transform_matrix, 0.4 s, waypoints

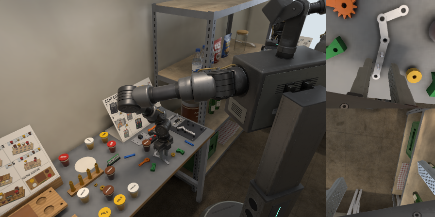R 399 -301 477, 0 0 -100, 63 78 0, 110. L 290 417 43, -1 0 -100, 43 -90 0, 26. Base. Camera -587 713 983, 79 -27 -55, -33 -95 -1
right matrix: -0.780 0.626 -0.001 0.399 0.626 0.780 -0.004 -0.301 -0.002 -0.004 -1.000 0.477; gripper: 0.110
left matrix: 0.901 0.434 -0.005 0.290 0.434 -0.901 -0.003 0.417 -0.006 0.001 -1.000 0.043; gripper: 0.026
base: 0.000 0.000 0.000

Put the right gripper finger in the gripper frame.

left matrix: 0.901 0.434 -0.002 0.291 0.434 -0.901 -0.004 0.417 -0.004 0.002 -1.000 0.014
